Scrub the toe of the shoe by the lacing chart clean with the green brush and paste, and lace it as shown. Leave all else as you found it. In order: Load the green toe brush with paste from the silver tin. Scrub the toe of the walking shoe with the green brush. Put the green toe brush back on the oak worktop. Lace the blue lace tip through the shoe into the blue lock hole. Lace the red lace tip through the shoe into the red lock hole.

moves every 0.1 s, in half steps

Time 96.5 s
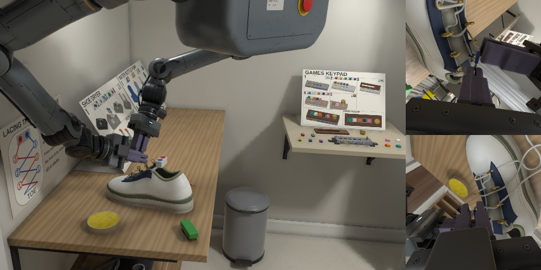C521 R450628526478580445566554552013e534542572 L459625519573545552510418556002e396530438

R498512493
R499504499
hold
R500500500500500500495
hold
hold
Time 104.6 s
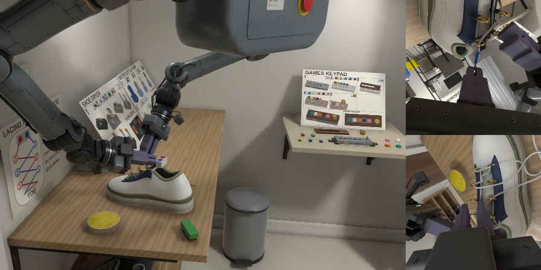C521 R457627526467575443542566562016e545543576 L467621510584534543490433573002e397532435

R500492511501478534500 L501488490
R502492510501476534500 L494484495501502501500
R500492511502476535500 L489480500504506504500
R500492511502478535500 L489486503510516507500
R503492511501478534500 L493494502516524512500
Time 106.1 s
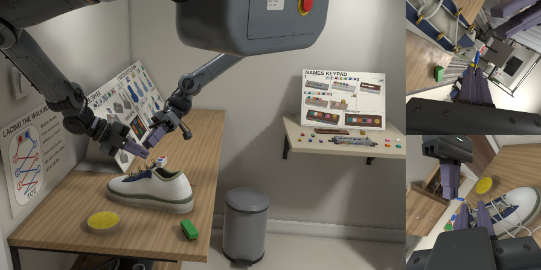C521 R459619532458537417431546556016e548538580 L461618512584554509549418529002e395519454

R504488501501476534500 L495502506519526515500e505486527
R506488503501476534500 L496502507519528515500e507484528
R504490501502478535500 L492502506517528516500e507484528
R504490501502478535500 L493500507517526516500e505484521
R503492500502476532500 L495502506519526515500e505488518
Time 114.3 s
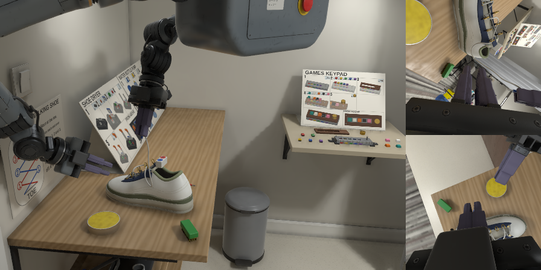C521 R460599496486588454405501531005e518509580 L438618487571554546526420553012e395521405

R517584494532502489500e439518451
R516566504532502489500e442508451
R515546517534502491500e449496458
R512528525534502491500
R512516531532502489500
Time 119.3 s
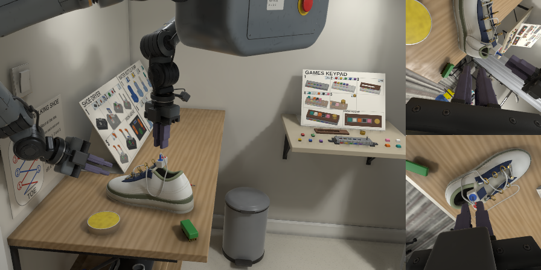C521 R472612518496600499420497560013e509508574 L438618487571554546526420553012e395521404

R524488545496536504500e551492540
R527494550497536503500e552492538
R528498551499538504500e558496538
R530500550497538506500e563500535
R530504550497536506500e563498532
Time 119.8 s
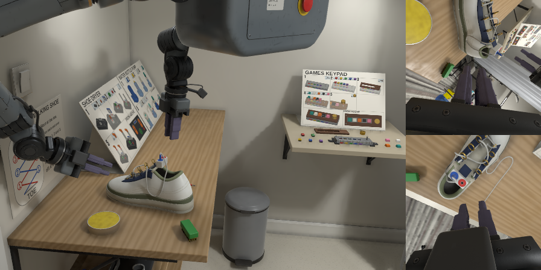C521 R479611531490600499446496584020e524506585 L438618487571554546526420553012e395521404

R526508549497536503500e559506525
R523514543497536503500e554508521
R521522536499536504500
R518532531497536506500
R516540526497536506500
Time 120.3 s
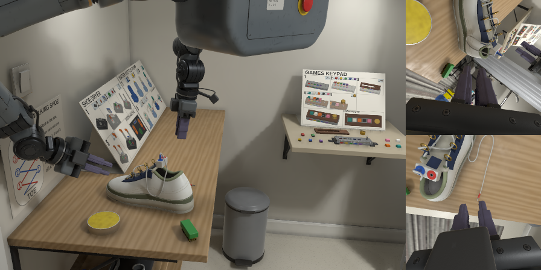C521 R485616543486599500479497598020e539510590 L438618487571554546526420553012e395521404

R513546521499536504500
R509552517499538504500
R506556514496538504500
R507558513496536504500e517536491
R506558511499532504500e511536488
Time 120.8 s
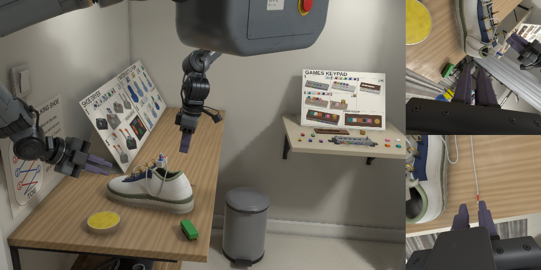C521 R488630548483599503515499599020e546520589 L438618487571554546526420553012e395521404

R504560507499528504500e508540486
R504568504500518503500e502540483
R504574504e494540480
R500566503e491534480
R500552500e492526485
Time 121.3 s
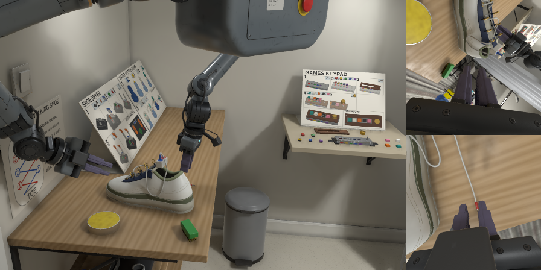C521 R489649549482598506528500596020e545531584 L438618487571554546526420553012e395521404

R500528500
hold
hold
hold
hold
R500514503499498501500
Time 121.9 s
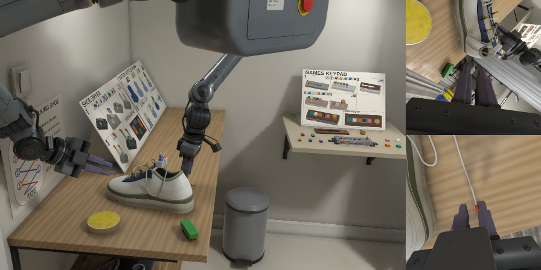C521 R489653549482598506528500596020e545533582 L438618487571554546526420553012e395521404

R500528506499496501500
R502534504
R501532501500498500500
R501526501
R499520501
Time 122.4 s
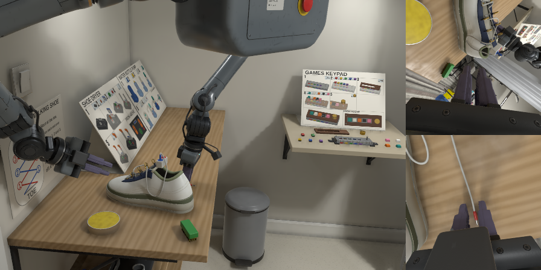C521 R489661550481598505526500597020e544537580 L438618487571554546526420553012e395521404

R500512500
hold
hold
R500500500500500500492
hold
hold
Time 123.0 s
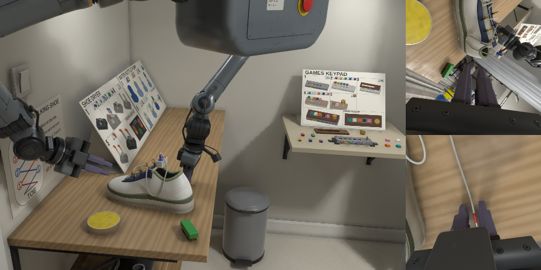C521 R489662550481598505526500597017e544538579 L438618487571554546526420553012e395521404

R500500500500500500493
R500500500500500500495
hold
R500500500500500500497
hold
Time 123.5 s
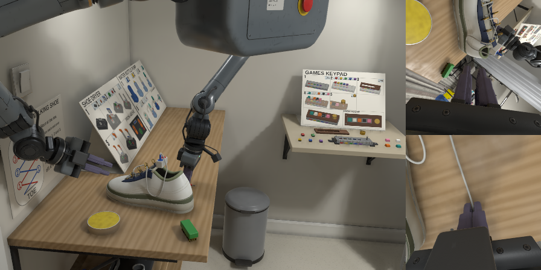C521 R489662550482598505526500597005e544538579 L438618487571554546526420553012e395521404

hold
hold
R500496500
R500482500
R496466502499500499500e502476516
R490454505496502499500e499470518
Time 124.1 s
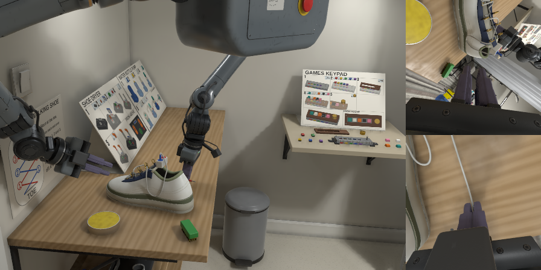C521 R489657550482598504526501597005e544536581 L438618487571553546526420553012e395521404

R482450508490506499500e502470518
R475458509480512498500
R466466512473518497500
R461470515470520497500
R457472517469520498500
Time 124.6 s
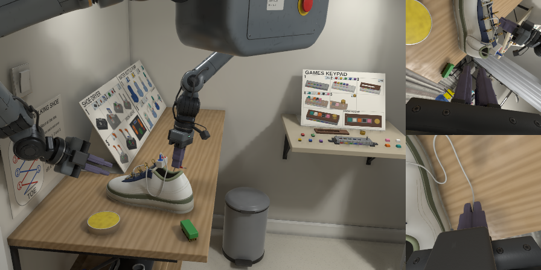C521 R480646553483597485540521589005e545530584 L438618487571554546526420553012e395521404

R454476514469522498500
R452478513469522498500 L501502501
R452482510469520498500 L506506517496500493500
R451484509469520498500 L512510534491502486500
R451486509470520497500 L518514548487502482500
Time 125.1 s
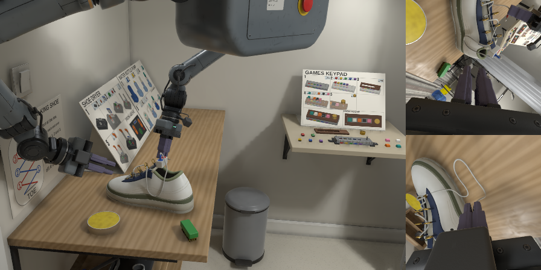C521 R467641557480590460557544570005e540531582 L440620492575550543521421557012e395524409

R448490506470520497500 L521518556484502479500
R448494503469520498500 L523522563481504477500
R448494500469520498500 L522522567482504475500
R452496496470520497500 L518522572484504476500
R458500483473520497500 L511522570482504478500
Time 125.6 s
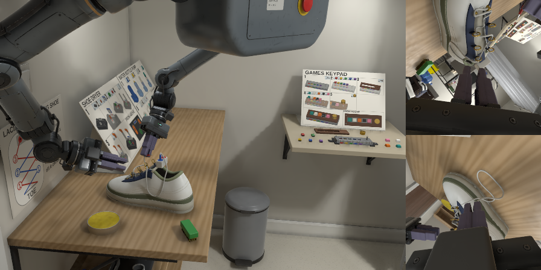C521 R454639557474577442569557545005e526536573 L445625509586539533507427568012e399536434

R462506462484512499500 L505522571484502479500
R463510443494504500500 L505524568487502482500
R470514436e485512481 L505528556490502488500
R479514444 L504528545493502493500
R489514459 L507526531
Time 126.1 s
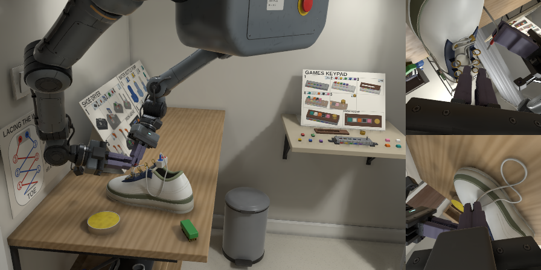C521 R445642541471572437571560537005e520540565 L447632526592529527498435576012e415544463

R495516473 L505522518499500499500
R498510484 L500514508
hold
hold
hold
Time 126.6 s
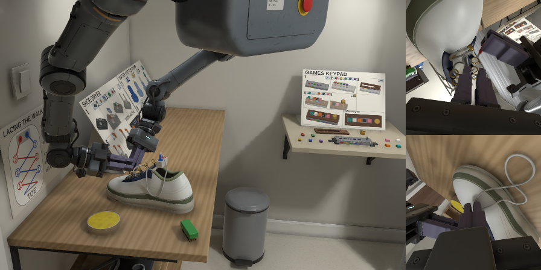C521 R444644539471573438571560536005e519542563 L447634528592529527498435576012e421547468

R501498499 L504500498
R504498498 L508500500
R507500496497502494500 L510500501
R510502493491504489500 L510500501
R510500493488504486500 L511500500
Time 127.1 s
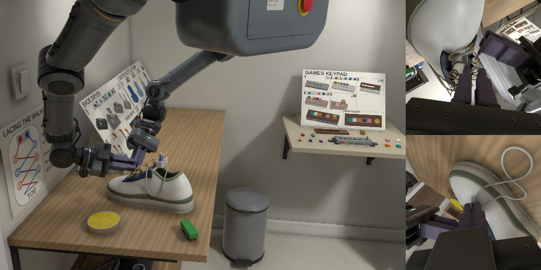C521 R446644538473571435575558533005e519542563 L450634528592529527498435576012e420547467

R511500491488504483500 L511500500
R511500491487504482500 L511500500
R510498490487504482500 L510500501
R507498493488504483500 L510502501
R507498496488504486500 L511502502
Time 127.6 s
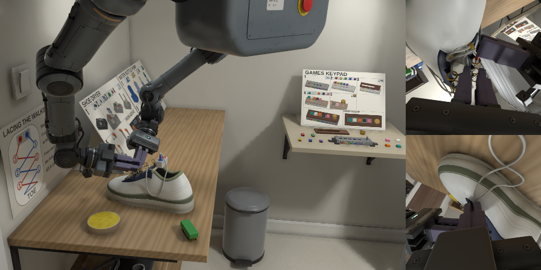C521 R449644536482567428585548523005e510542553 L453635528592529527498435576012e420547466

R504498496491502489500 L511502502
R503498497494502492500 L511502502
L509502503
L506502503
hold
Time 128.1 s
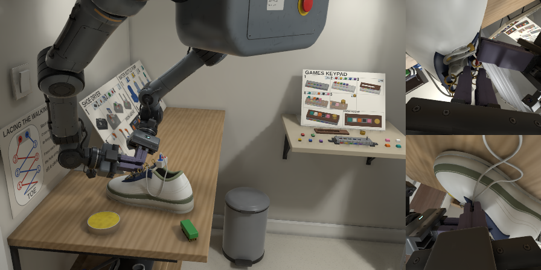C521 R449643535484565425587545520005e507543549 L455635529592529527498435576012e420548466

hold
L500500500500498500495
hold
hold
hold
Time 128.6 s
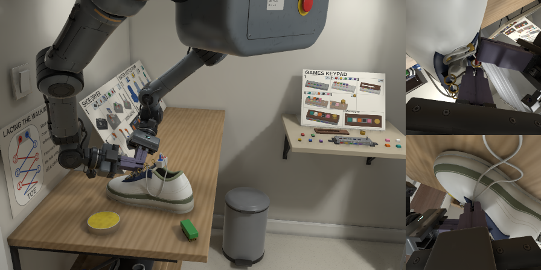C521 R449643535484565425587545520005e507543549 L455635529592529528497435576004e420548466

L500500500500500500497
hold
R500500500500500500510
R500500500500500500508
hold
hold
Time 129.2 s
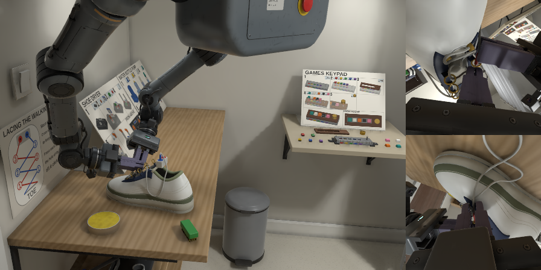C521 R449643535484565425587545520015e507543549 L455635529592529528497435576002e420548466

R501498501
R502494507
R503488514 L500500500
R503482520 L501498499499502499500
R503484520 L503496497497502497500
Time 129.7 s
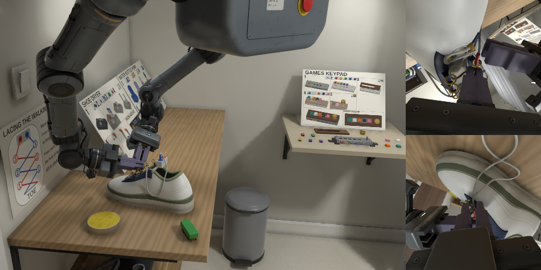C521 R450641538484565425587545520013e508541552 L455635529592528527497436577002e420548466

R503492511 L504492496496502493500
L504488493496502493500
L504486493496502493500
L504484493494502492500
L503486494494502492500
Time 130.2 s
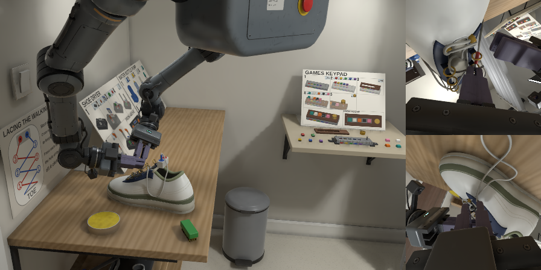C521 R450640539484565425587545520013e508541553 L457632527594524524495440580002e420547467

L503490494494502495500
hold
hold
L500500500
hold
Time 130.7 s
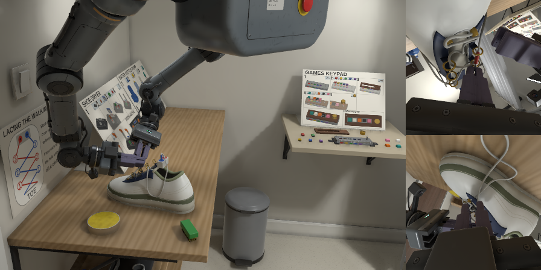C521 R450640539484565425587545520013e508541553 L457631527595522523494442581002e420547467

hold
R498496496504500501500 L501496496
R498490493508500500500 L503490491
R498486490511498500500 L501486490
R495480490513496501500e529498533 L503486494
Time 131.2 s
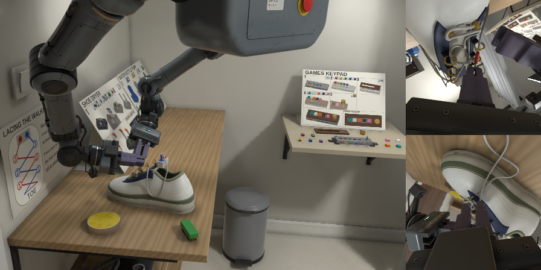C521 R450638537484569429587544523013e512539558 L457629525595522523494442581002e417546464

R497478492514496500500e533502532 L504488493
R497476492514496500500e536502531 L504486493
R495478490516496501500e533502529 L498484493503500500500
R493478490516496501500 L491482495506498503500
R493480490514498500500 L489490495513494507500
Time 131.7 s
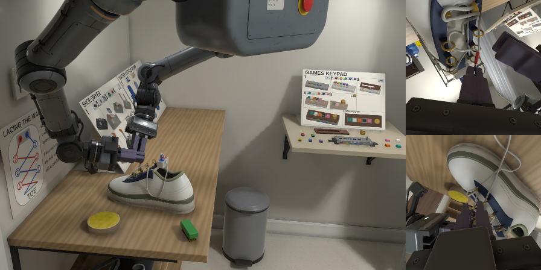C521 R448632535486578439586540532013e521540566 L457625524594523524494440580002e411543458

R494480489516498501500 L488500492522492512500
R495480487516498501500 L493506490526490513500
R494480489514498500500 L491508492527488515500
R495486490513498501500 L488510492527488515500
R497496489510498501500 L486510492526490516500
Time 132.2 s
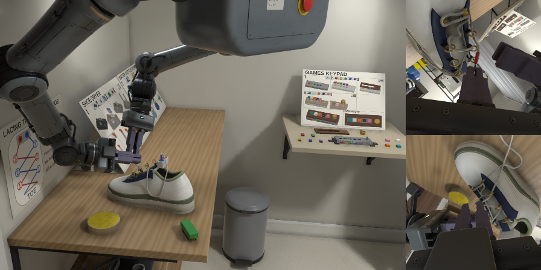C521 R447627532487586451585536539013e524538569 L454626521588527539496422563002e407545443

R498506487506498500500 L488510492526490516500
R497512489 L491510492523490513500
R498510493 L494506495514494508500
hold
hold
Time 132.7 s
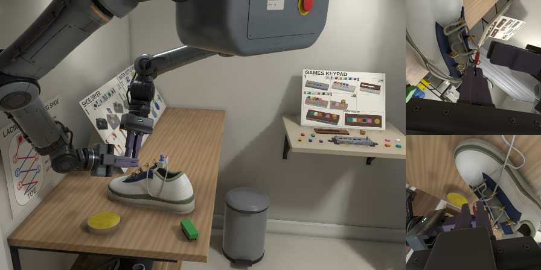C521 R446629530487587453584535541013e523539568 L452628520583529548501413549002e406546435

hold
hold
hold
hold
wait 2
R498510496
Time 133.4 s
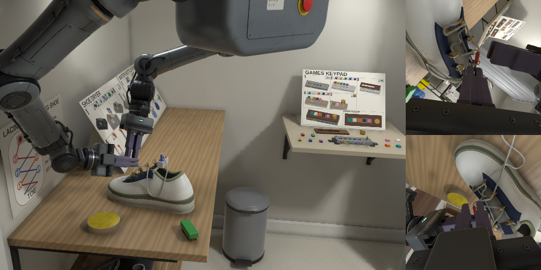C521 R446629530487587453584535541013e523539568 L452628520583529548501413550002e406546435

R495518490
R497522486
R497520489
R500512494
hold
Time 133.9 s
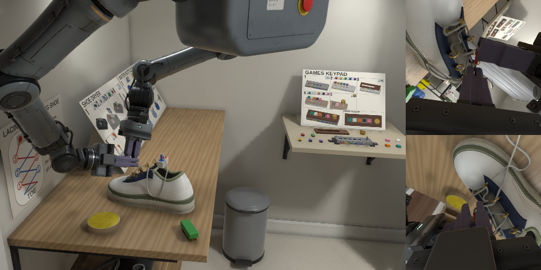C521 R446633528487587453584535541013e521541565 L452628520583529548501413550002e406546435

R500500500
R500500500500500500495
hold
hold
R500500500500500500497
hold
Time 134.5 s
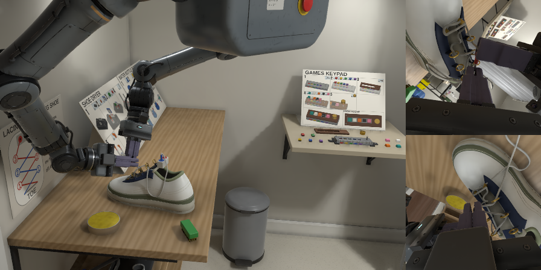C521 R446633528487587453584535541005e521541565 L452628520583529548501413550002e406546435

hold
L500500500500500500510
hold
hold
hold
L499500499
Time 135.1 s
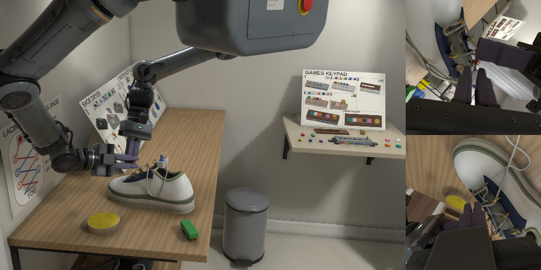C521 R446633528487587453584535541005e521541565 L452628520583529548501413550012e406546435

L488496492
R500500500501498501500 L478494485
R501502501507492510500 L482502481500506497500
R506506503515486519500 L496512477500512492500
R510508504518484525500 L508518480498514490500
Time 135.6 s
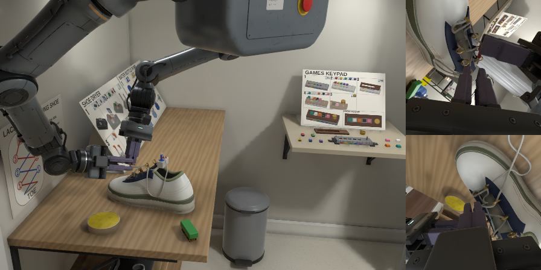C521 R446634528483589457579538548005e524542567 L449629516586526545501413550012e406545436

R507508501516486524500 L512522481498514493500
R504514493510492515500 L507514490500508494500
R502520489
R500514492 L500500497
hold
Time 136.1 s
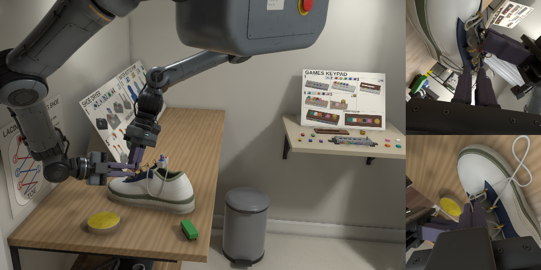C521 R447638526476589463571543556005e530544568 L451631513589523539500413550012e408546442

hold
hold
R503500497501498501500 L503500500
R505498494 L508500500
R508500494498500496500 L513502501
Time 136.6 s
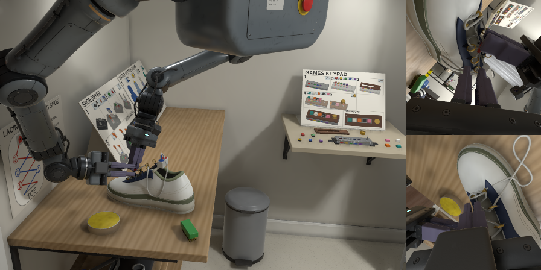C521 R448637526475590463570543557005e531544568 L452631513589523539500413550012e408546441

R510502495494504492500 L513502501
R507500496491508489500 L510500501
R510500493491508489500 L510500501499500501500
R510500490493508487500 L510500501
R510500493491508486500e487496496 L511500502
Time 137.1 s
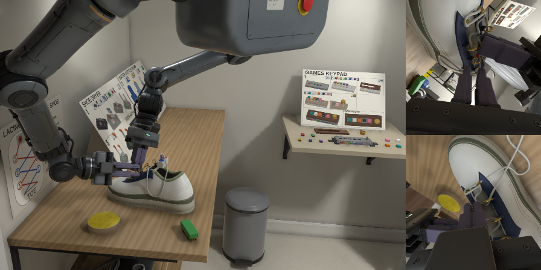C521 R451638524482589458578539550005e529545567 L455632514589523539501414551012e408547441

R507500493491508489500e487496496 L511502502
R507500496493506490500 L511502502
R505500494494504492500 L511502502
R503500497496504496500 L509502503
R501500499497502497500 L507502504
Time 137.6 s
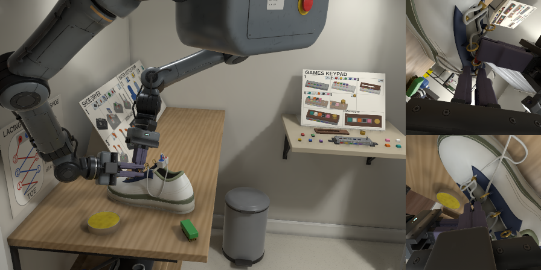C521 R452638523487588454583535543005e527545566 L458632514589523539501414551012e409547441

L506502503
L503500500
L500500500
L500500500500500500495
hold
hold
